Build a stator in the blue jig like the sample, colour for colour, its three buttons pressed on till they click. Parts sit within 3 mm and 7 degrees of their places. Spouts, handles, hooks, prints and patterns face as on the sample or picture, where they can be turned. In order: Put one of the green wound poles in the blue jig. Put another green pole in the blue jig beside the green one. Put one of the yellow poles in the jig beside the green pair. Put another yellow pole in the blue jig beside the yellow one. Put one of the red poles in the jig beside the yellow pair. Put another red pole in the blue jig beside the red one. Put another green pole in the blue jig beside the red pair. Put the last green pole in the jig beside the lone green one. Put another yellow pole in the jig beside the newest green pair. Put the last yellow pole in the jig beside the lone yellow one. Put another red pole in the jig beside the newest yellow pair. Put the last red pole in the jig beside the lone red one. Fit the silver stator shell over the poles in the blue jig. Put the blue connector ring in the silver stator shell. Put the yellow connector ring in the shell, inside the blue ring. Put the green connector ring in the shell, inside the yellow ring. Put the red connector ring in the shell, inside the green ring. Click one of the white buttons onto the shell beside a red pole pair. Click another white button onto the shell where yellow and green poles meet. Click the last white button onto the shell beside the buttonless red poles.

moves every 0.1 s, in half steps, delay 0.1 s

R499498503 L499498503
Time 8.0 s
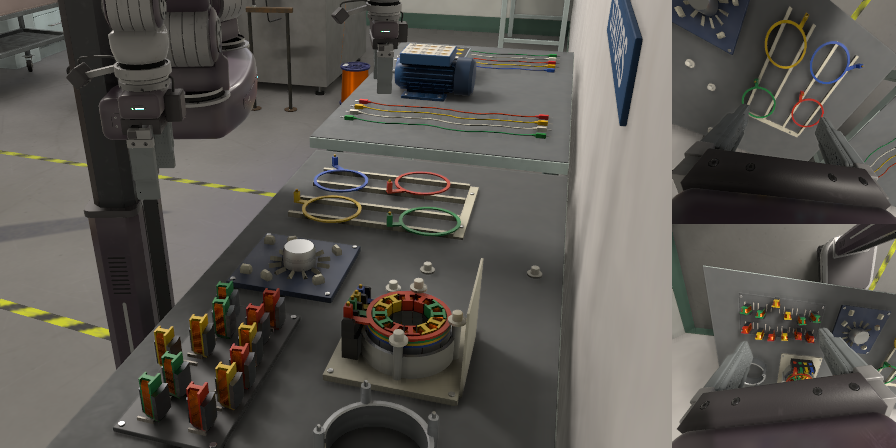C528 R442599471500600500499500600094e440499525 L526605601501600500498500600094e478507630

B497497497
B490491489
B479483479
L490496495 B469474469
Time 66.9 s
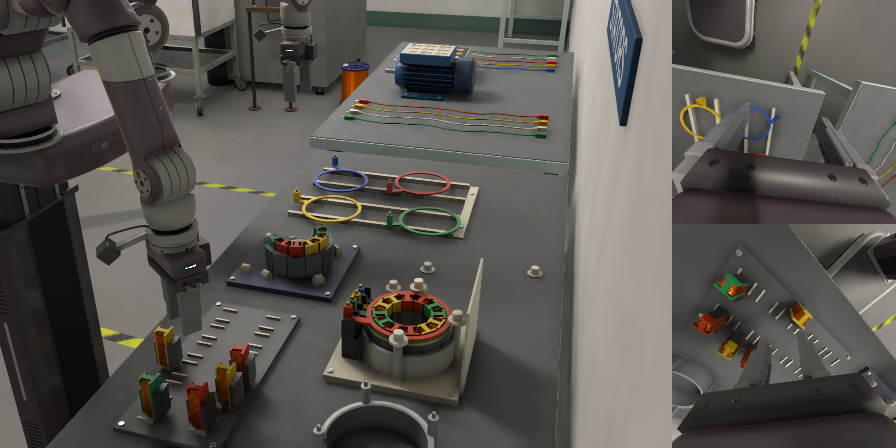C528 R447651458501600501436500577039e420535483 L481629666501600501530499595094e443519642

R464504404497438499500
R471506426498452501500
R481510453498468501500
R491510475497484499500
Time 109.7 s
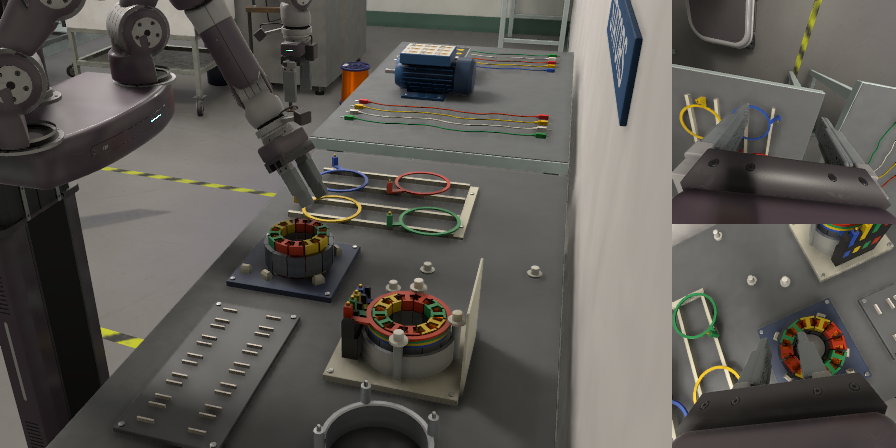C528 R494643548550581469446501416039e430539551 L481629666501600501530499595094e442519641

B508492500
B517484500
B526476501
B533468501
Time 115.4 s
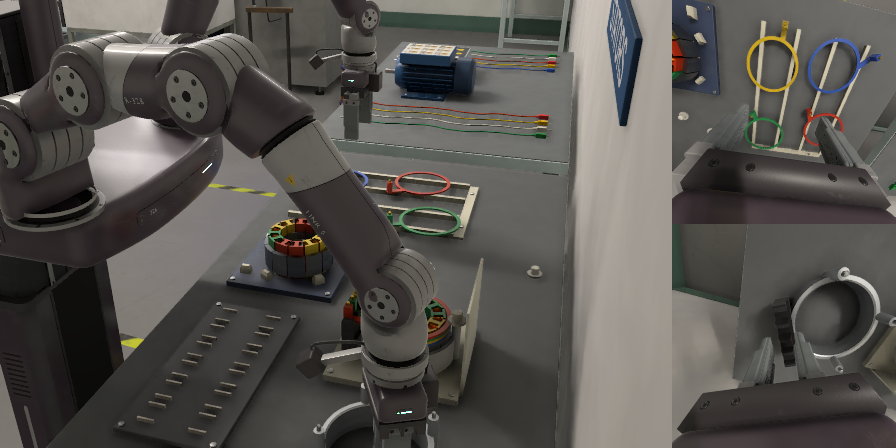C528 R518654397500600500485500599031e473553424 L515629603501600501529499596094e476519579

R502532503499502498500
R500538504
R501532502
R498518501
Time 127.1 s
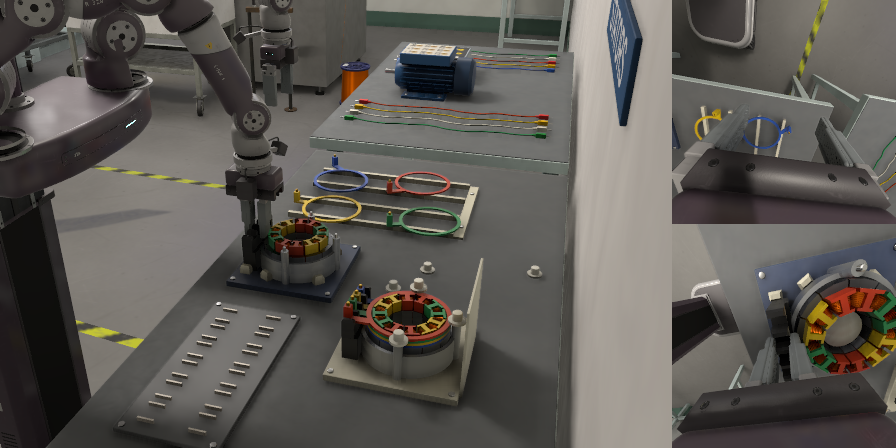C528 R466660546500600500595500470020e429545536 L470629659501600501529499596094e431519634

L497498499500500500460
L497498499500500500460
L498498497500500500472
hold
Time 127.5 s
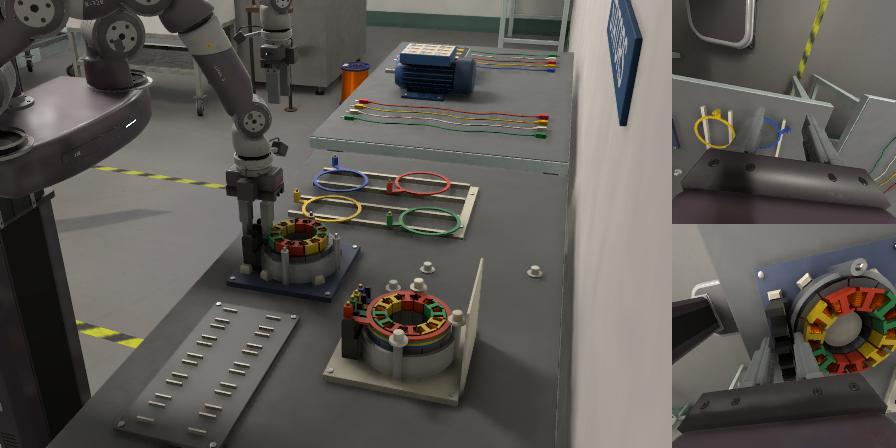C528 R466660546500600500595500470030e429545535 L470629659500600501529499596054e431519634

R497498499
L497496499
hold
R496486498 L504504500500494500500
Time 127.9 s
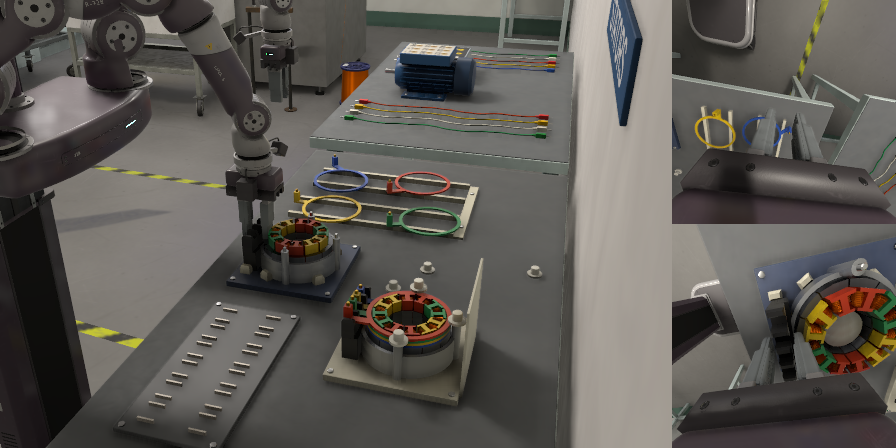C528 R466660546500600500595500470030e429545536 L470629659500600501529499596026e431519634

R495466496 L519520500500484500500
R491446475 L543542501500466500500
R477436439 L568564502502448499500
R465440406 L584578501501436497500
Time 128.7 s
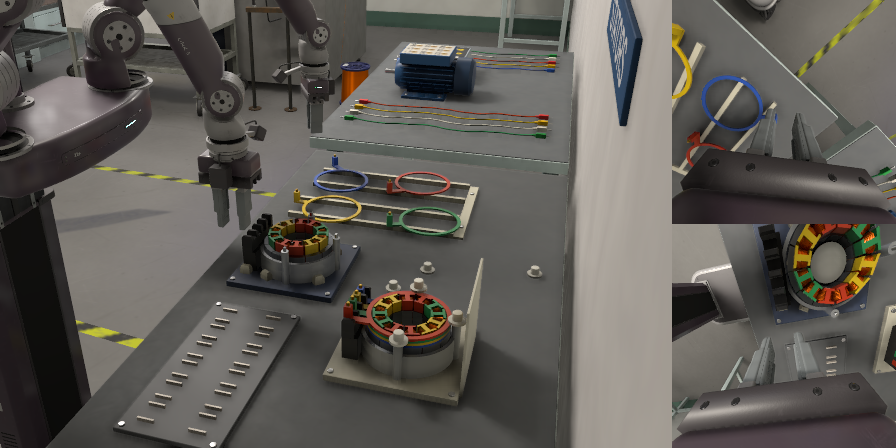C528 R457644522501600500595499470030e419528520 L493651659500600500471500596026e451542638

R451472372 L538548499501470497500
R451470372 L516528499502486496500
R451470372 L504510500
R451472372
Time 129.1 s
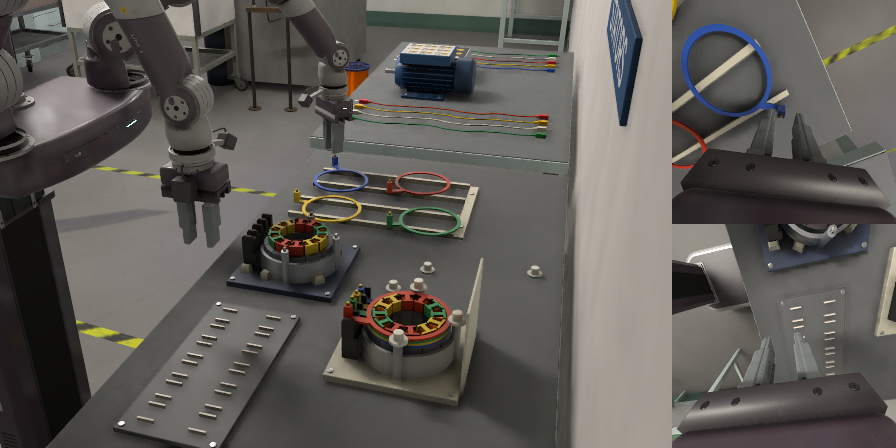C528 R448638496501600501595500470030e411522505 L502663659500600500448500586026e458555639

R453472371
R456472376 L499498498500500500500
R459474384
R464480407
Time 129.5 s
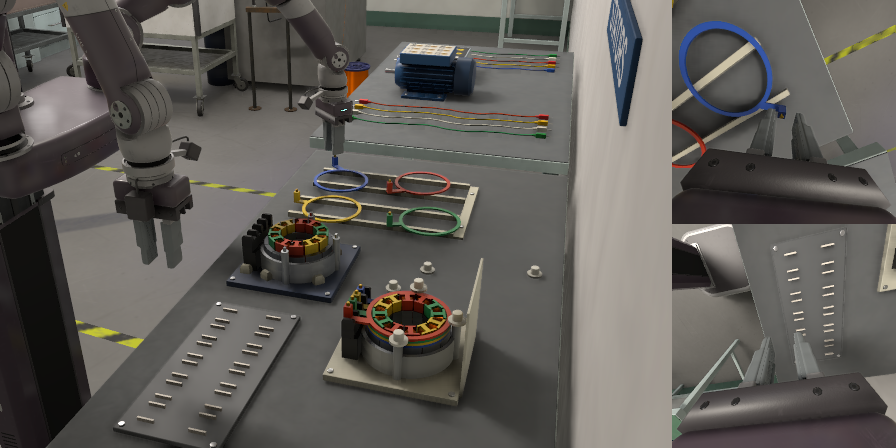C528 R438632470501600501595500470030e403519492 L502663659501600501448500586026e458555639

R475486435
R484492465
R492496484 L498498501
hold
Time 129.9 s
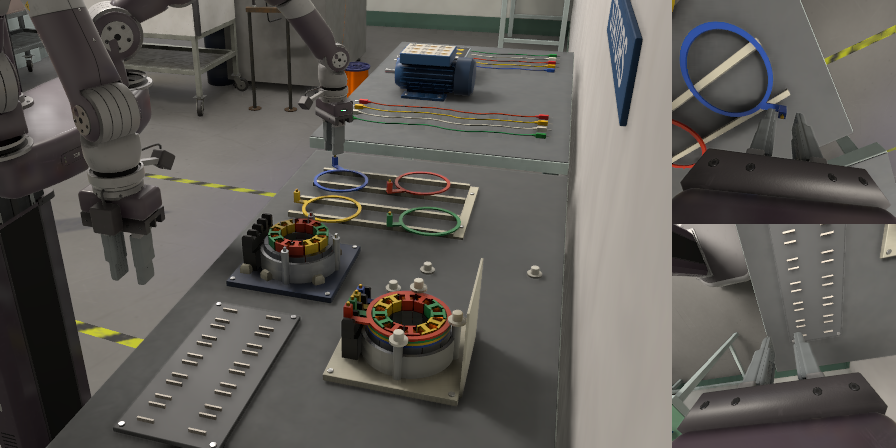C528 R433629456500600500595500470030e399519486 L502663659501600501448500586026e458555639

R499498498500500500500
hold
R497500499
L499502498
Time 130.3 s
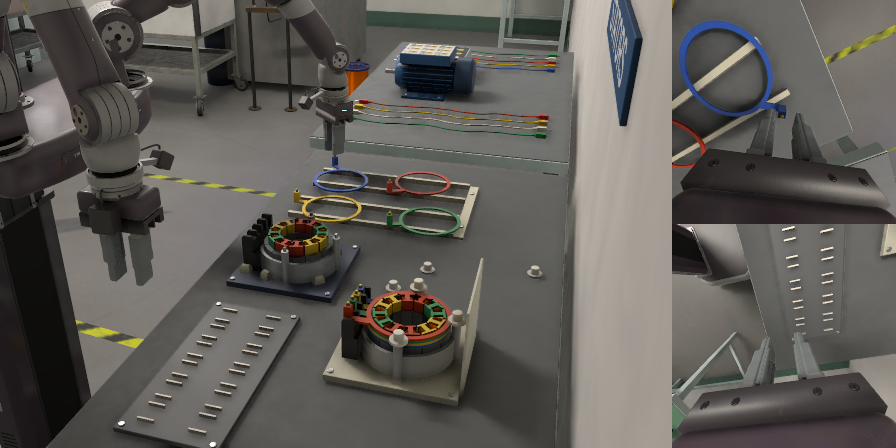C528 R433629456500600500595500470030e399519486 L502663659501600501448500586026e458555639

L499512498
L501520497
L501520497
L499514498
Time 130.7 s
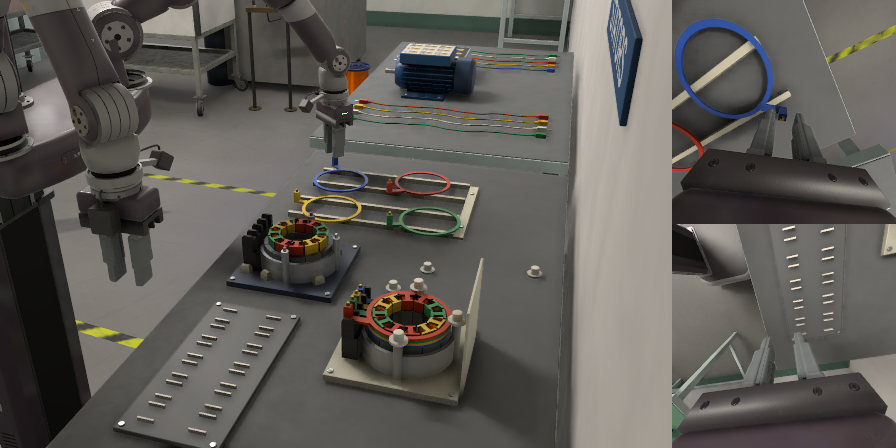C528 R433629456500600500595500470030e399519486 L502665659501600501448500586026e458557639

R497498499
hold
hold
hold
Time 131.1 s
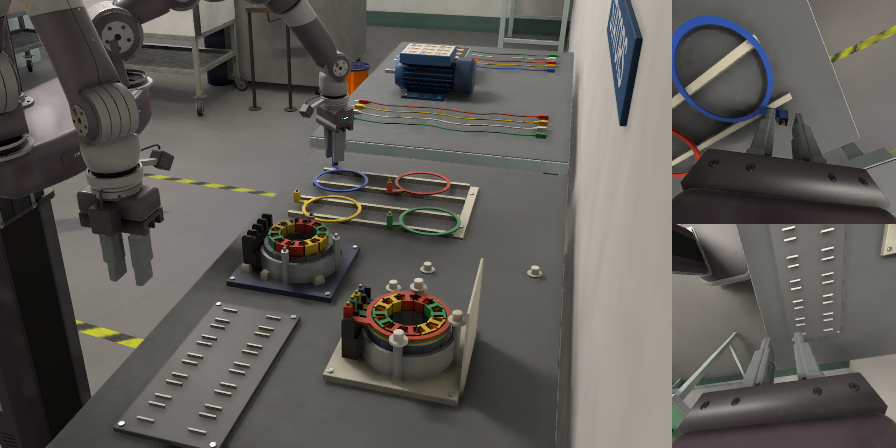C528 R433629456500600500595500470030e399519486 L502668659501600501448500586026e459559639

L500498500499500498481
hold
L497498499500500500500
hold
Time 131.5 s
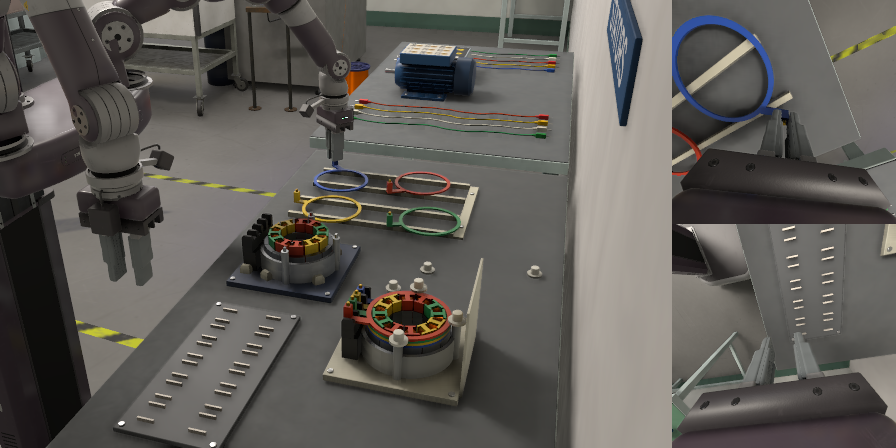C528 R433629456500600500595500470030e399519486 L503668659501600500448501586011e459559639

L496490493500498500500
L494474483500496500496
L483462456500492500500
L471458419500484500500
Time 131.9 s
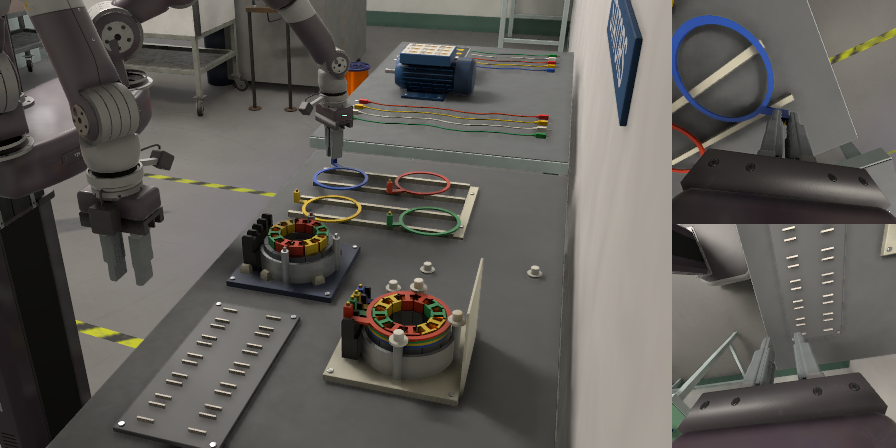C528 R433629456500600500595500470030e399519486 L502664657501600501446500584011e458557638

L461460392500478500500
L458462380498476501500
L457464378498476501500
L458464380497476502500
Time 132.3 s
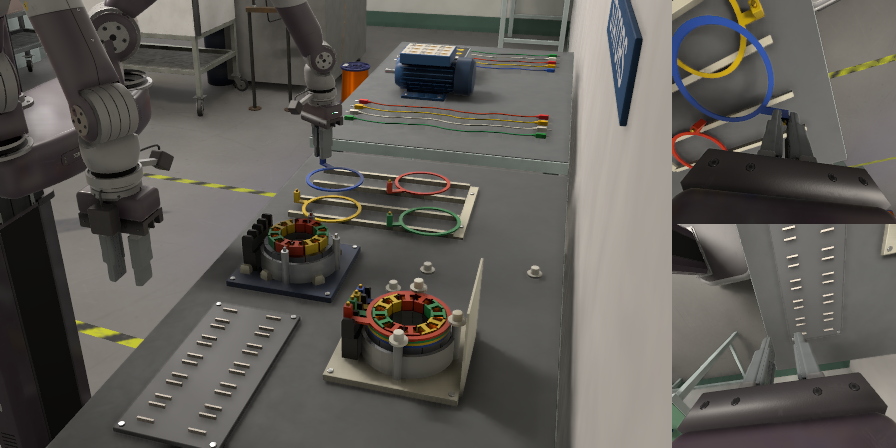C528 R433629455500600500595500470030e399519486 L494657634502600501434500575011e456543626

L458464380497476502500
L458466380498476501500
L457468378498476501500
L457472378498476501500
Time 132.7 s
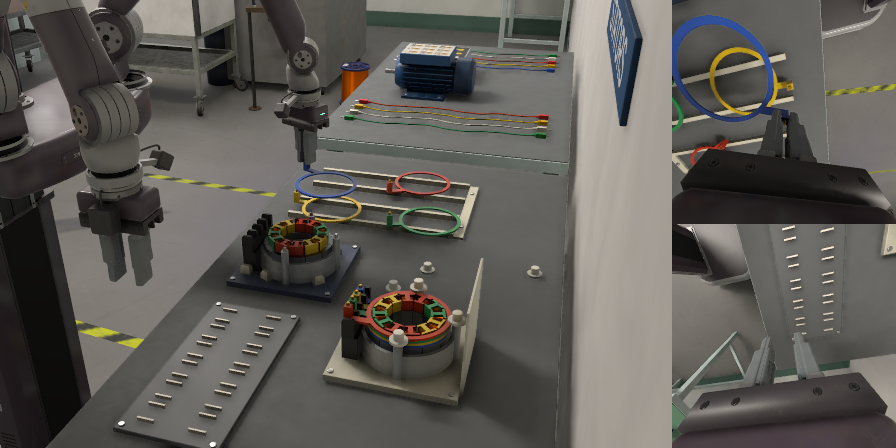C528 R433629456500600500595500470030e399519486 L486650609502600501422501563011e451533611

L457480378498474501500
L458488375498474501500
L458492375496476500500
L458494375496476500500
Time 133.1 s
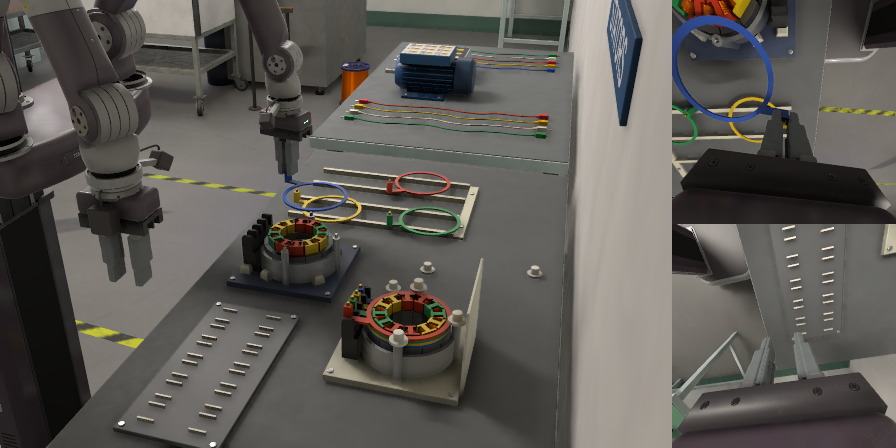C528 R433629455500600500595500470030e399519486 L478646583502600501412501548011e445528594

L457498382498476501500
L461500392498478501500
L471504414497482499500
L480510444497488499500
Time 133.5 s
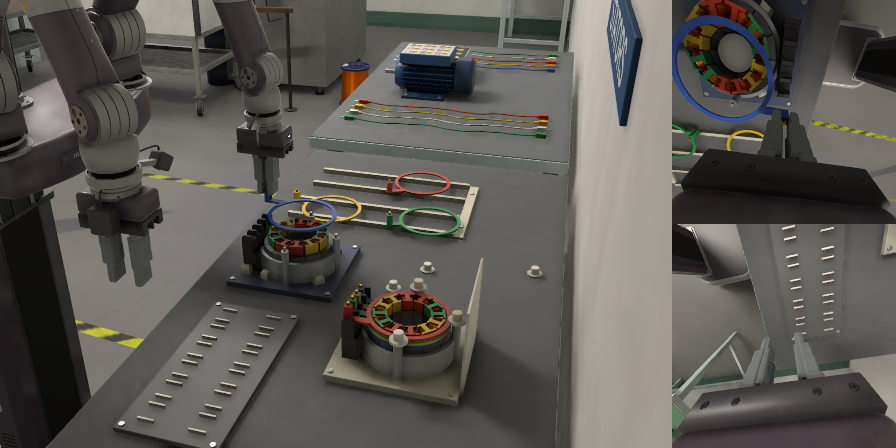C528 R433629455500600500595500470030e399519486 L469646560502600501406501533011e439529580

L489510472498494501500
hold
hold
hold
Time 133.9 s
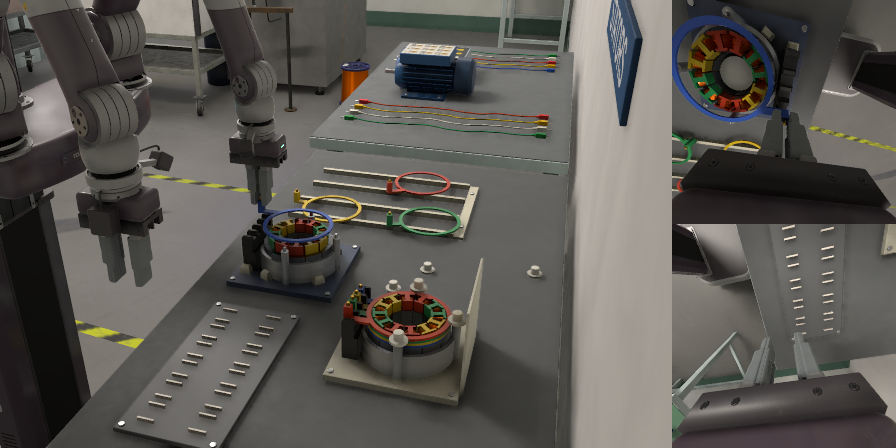C528 R433629455500600500595500470030e399519486 L468648554501600500404501529011e438530575

L498500501
L498504501
L499510503497500499500
L500516504
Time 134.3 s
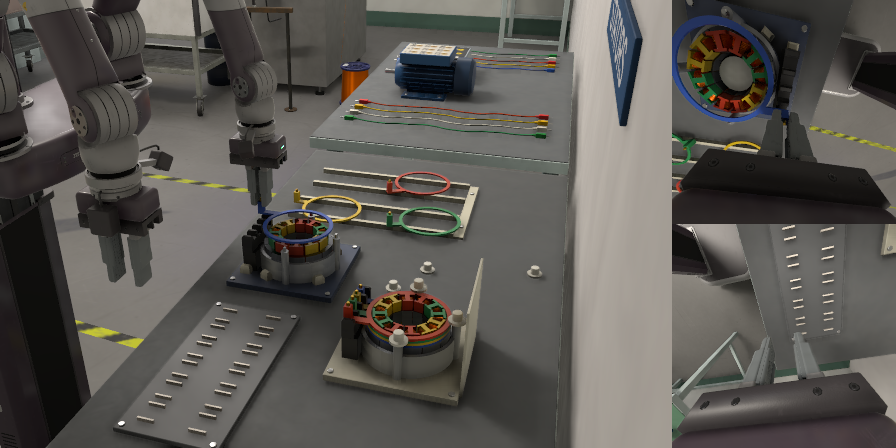C528 R433629455500600500595500470030e399519486 L468648554501600500404501529011e438531575

L499518503
L498518501
L498516501
L499516503
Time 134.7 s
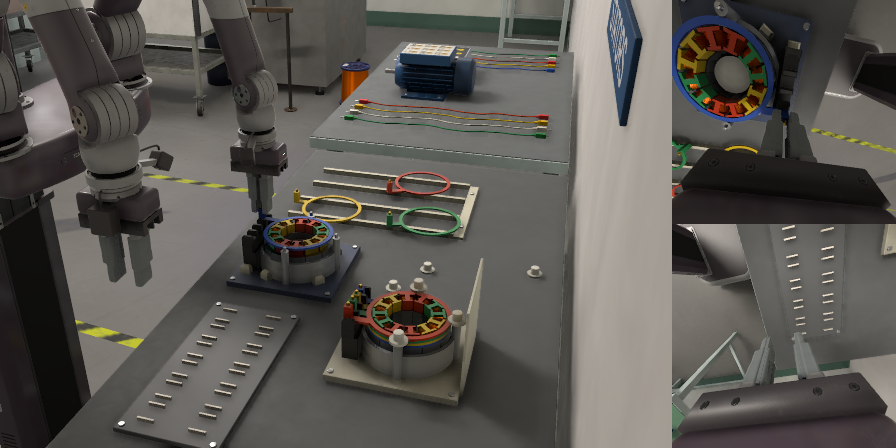C528 R433629455500600500595500470030e399519486 L468652554501600499404501529011e440533574

L499516503
L497512502
L497504502
hold
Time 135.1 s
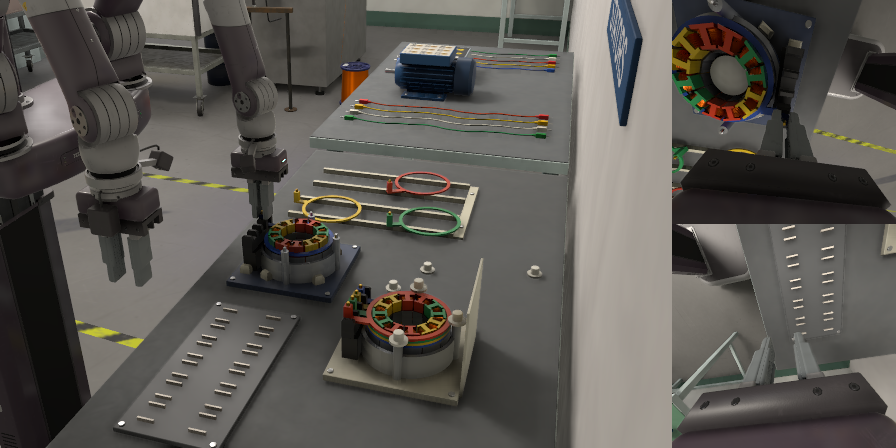C528 R433629455500600500595500470030e399519486 L468655554502600499404502529011e441536573

hold
L497502502500500500515
hold
hold
L501502502
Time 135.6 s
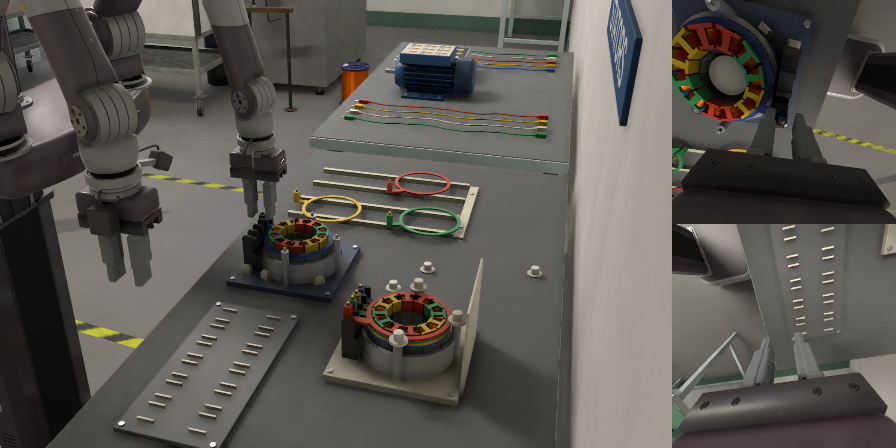C528 R433629455500600500595500470030e399519486 L467655554502600499404502529026e441536573

L502490503
L502470506
L506462534
L518470579500502500500
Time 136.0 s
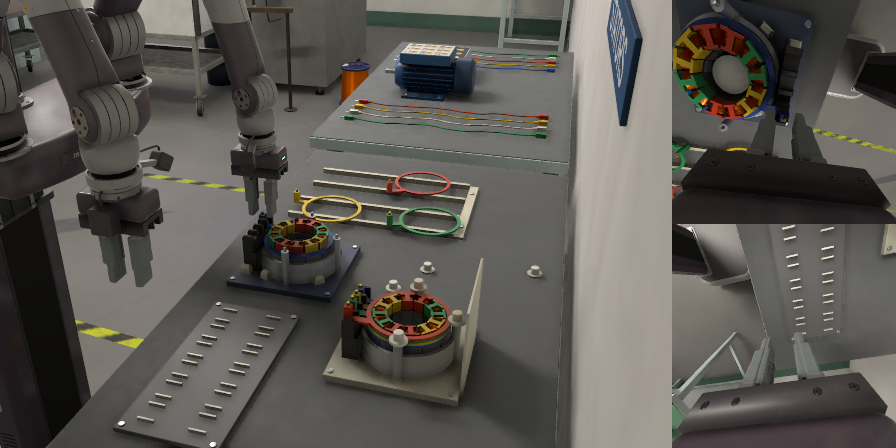C528 R433629455500600500595500470030e399519486 L468653554502600499404502529026e440534574

L526494614
L530516628500502500500
L530530631
L530534631503502501500
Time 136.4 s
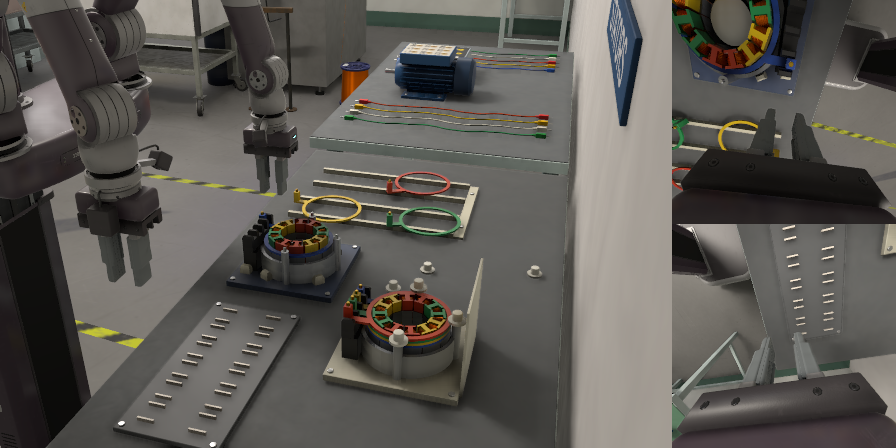C528 R433629455500600500595500470030e399519486 L473651574502600498405502531026e444531587

L528536625503504501500
L526538614
L520536590
L511532557
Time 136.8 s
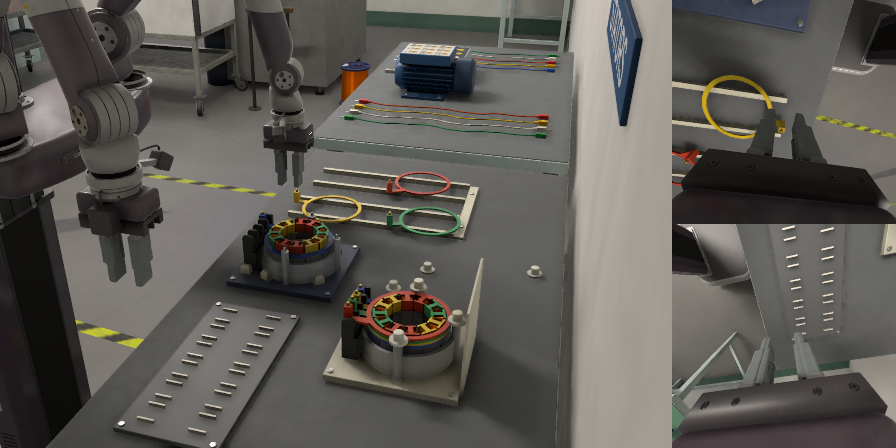C528 R433629455500600500595500470030e399519486 L480658600501600499405501532026e452537603

L506522527
L501510509502502499500
hold
hold
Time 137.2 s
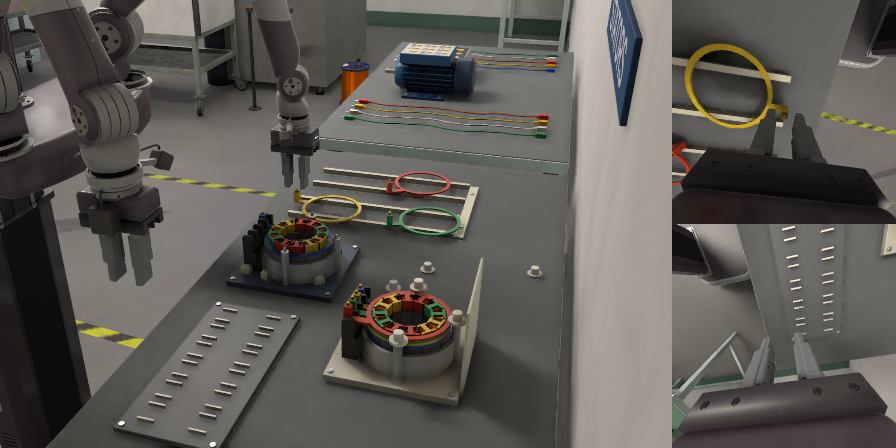C528 R433629455500600500595500470030e399519486 L482663607501600499406501533026e454542608

hold
L498500501
hold
L499500503
hold
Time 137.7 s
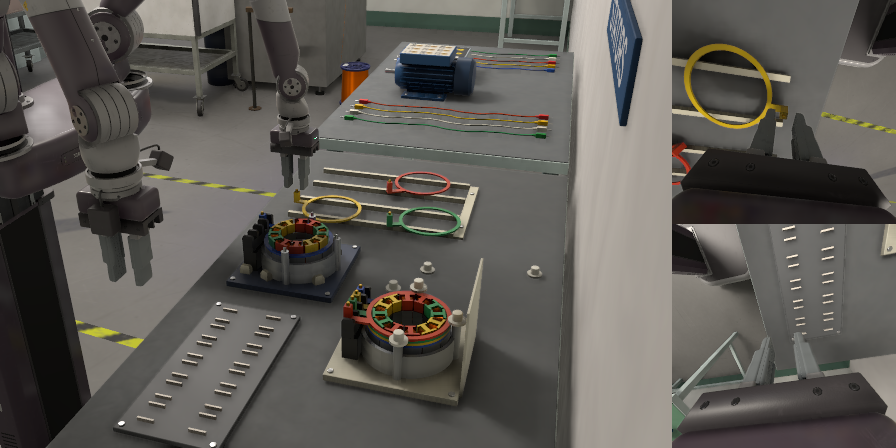C528 R433629455500600500595500470030e399519486 L481664607501600500406501533026e454542608

hold
hold
L498510501
L498520501
L498522501
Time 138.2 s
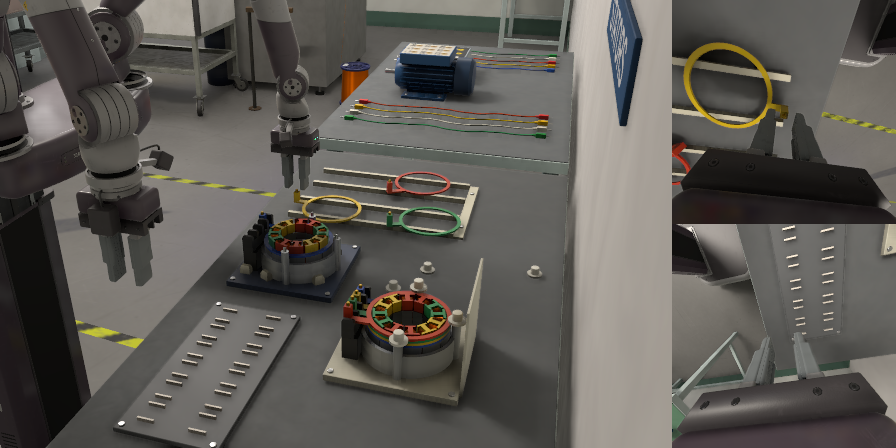C528 R433629455500600500595500470030e399519486 L482664608501600500406501533026e455542608

L500518500
L498510501
hold
hold
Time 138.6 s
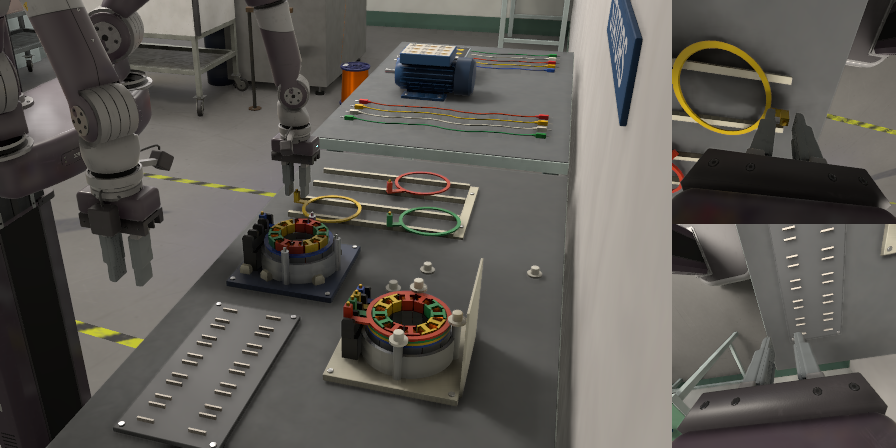C528 R433629455500600500595500470030e399519486 L482668608501600500406501533026e457546608

L497498499
hold
hold
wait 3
L498498501500500500481
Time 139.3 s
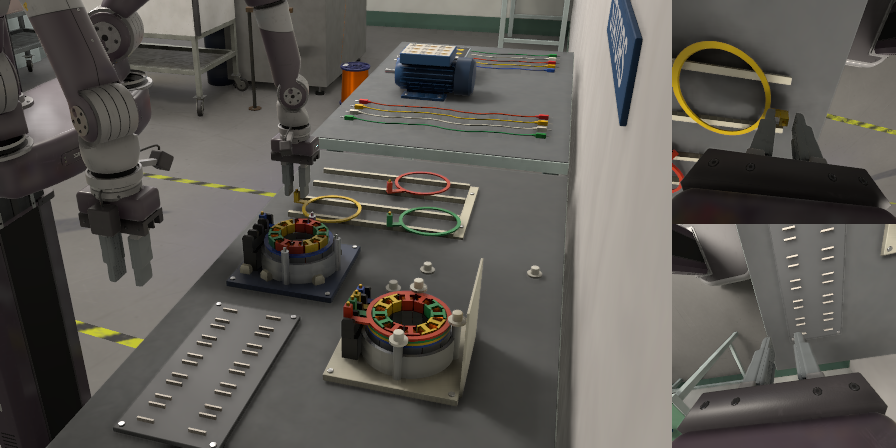C528 R433629455500600500595500470030e399519486 L482668608501600500406501533026e456546608

hold
hold
hold
L498488497
L496470493500500500496
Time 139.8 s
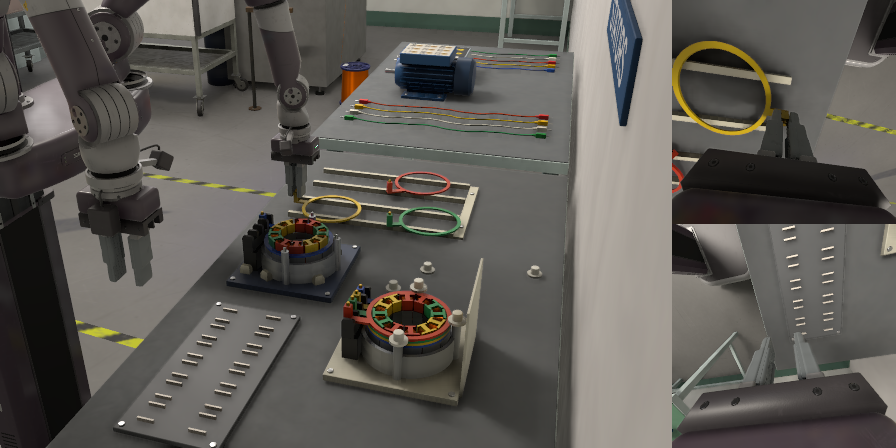C528 R433629455500600500595500470030e399519486 L482668608501600500406501533011e457546608

L491450475
L485430443500498500500
L477424417
L474428400500498500500
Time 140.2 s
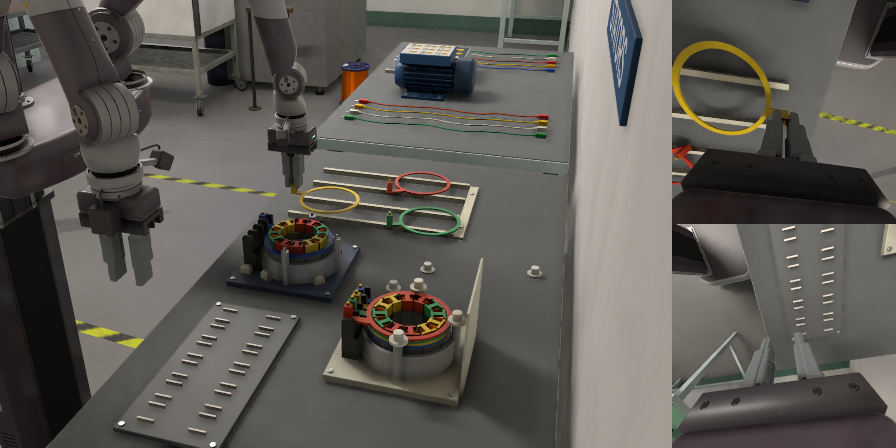C528 R433629456500600500595500470030e399519486 L480659602501600500405501533011e452538604

L470444391498498501500
L469462385
L468476380498498501500
L467486379498498501500
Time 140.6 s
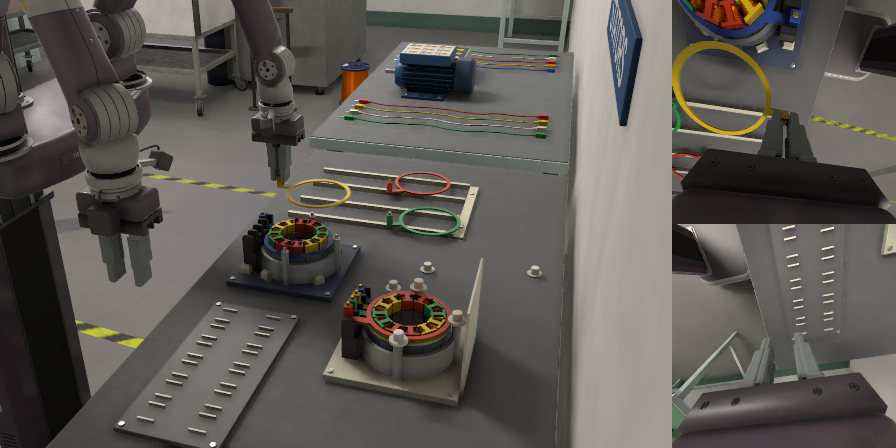C528 R433629455500600500595500470030e399519486 L474647580501600500405501531011e443528590

L467494383
L471500392496498500500
L477506417
L486516452498498501500
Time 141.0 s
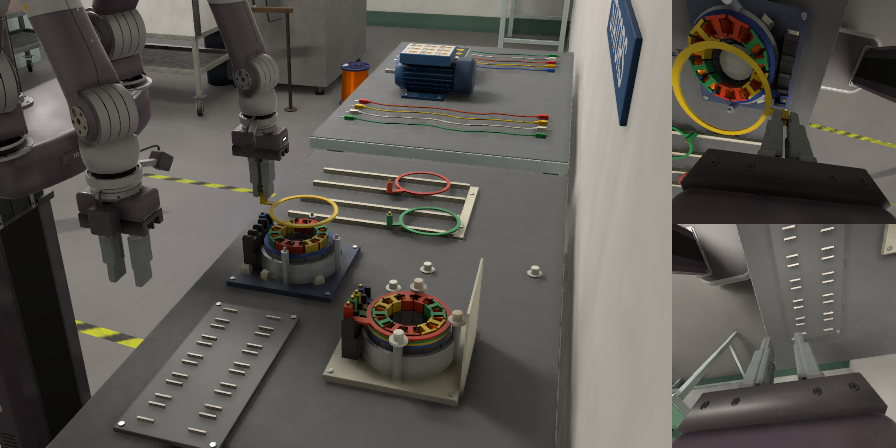C528 R433629455500600500595500470030e399519486 L468646556501600500405501530011e437529576

L493516478
L498508494
hold
hold
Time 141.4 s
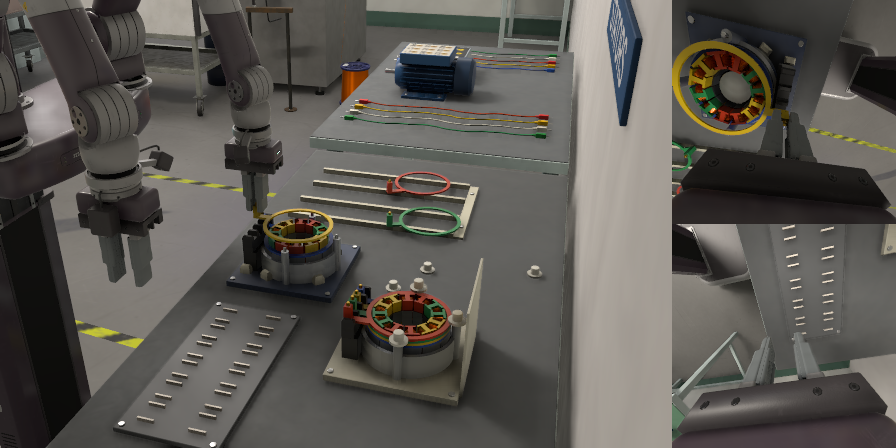C528 R433629455500600500595500470030e399519486 L466648549500600500404501529011e437532572

hold
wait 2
L499500503
hold
L498498504
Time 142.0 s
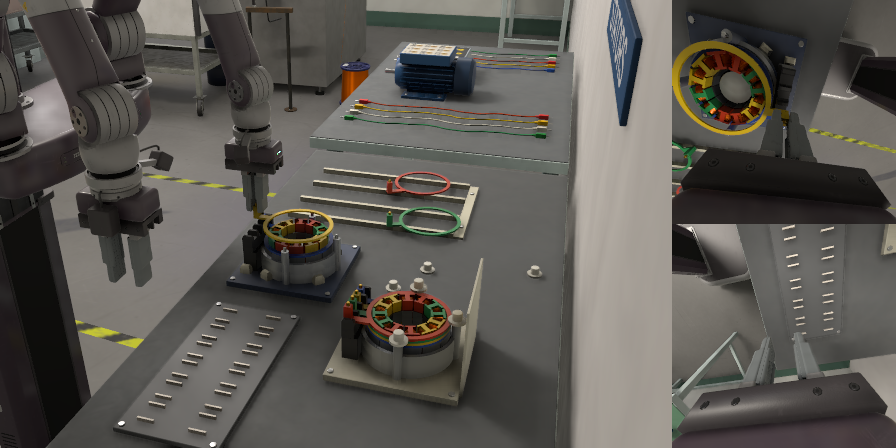C528 R433629455500600500595500470030e399519486 L466649549500600500404501529011e437532572

hold
hold
L499508503
L502516503497502499500
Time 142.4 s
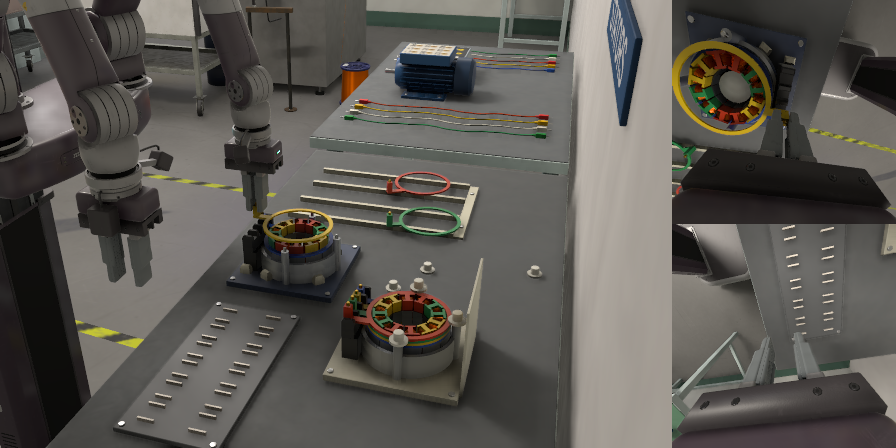C528 R433629455500600500595500470030e399519486 L466649549501600500404501529011e437532572

L502522503
L499520503
L498518501
L498516501
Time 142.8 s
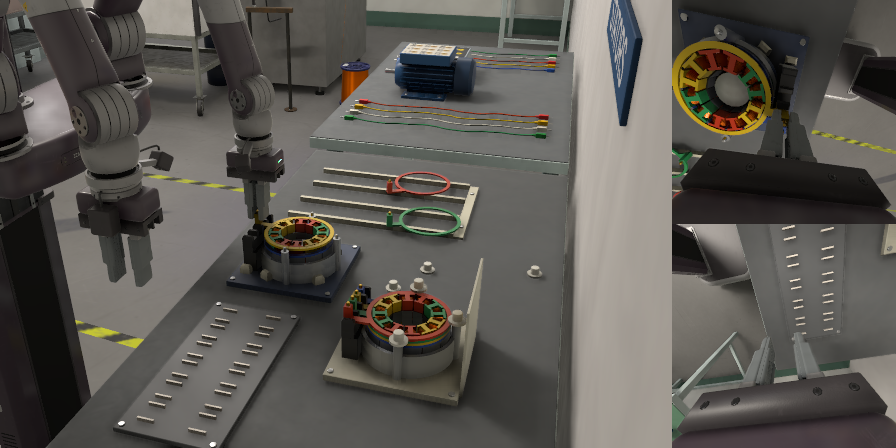C528 R433629455500600500595500470030e399519486 L466653549501600498405501530011e439535571

L498510504
hold
L499502503
hold
L499502503500500500515
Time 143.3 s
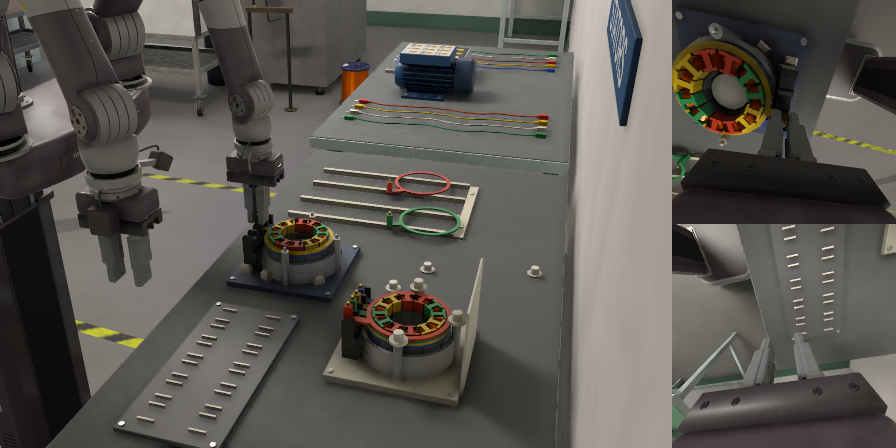C528 R433629455500600500595500470030e399519486 L466655549501600499405501530011e440536570

hold
hold
hold
L499498503
L499480503
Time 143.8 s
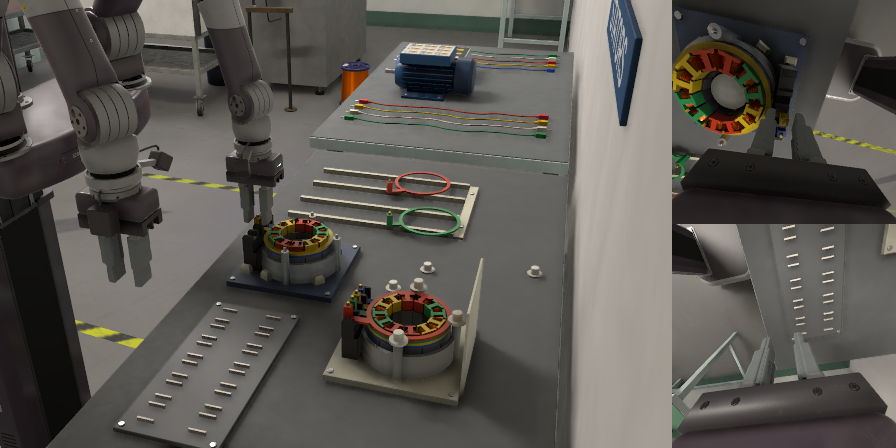C528 R433629455500600500595500470030e399519486 L466655549501600499405501530025e440537570

L499458503
L499450503
L499458503
L498476504
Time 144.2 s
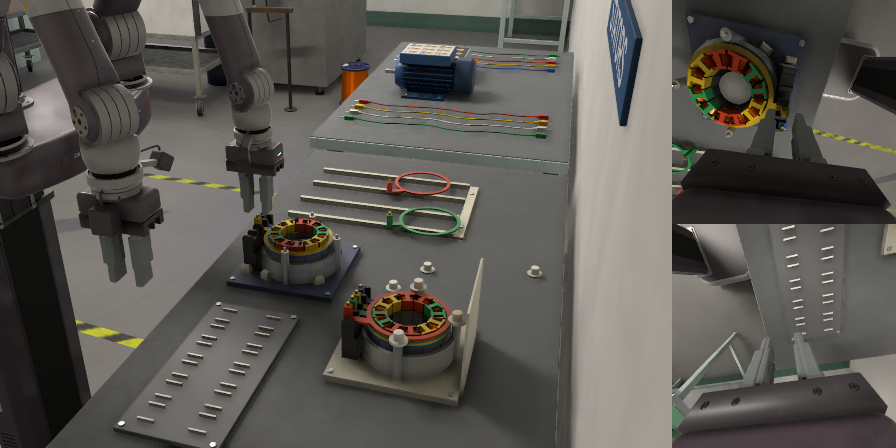C528 R433629455500600500595500470030e399519486 L466649549501600498405501530026e437532572

L498490501
hold
hold
B501501500
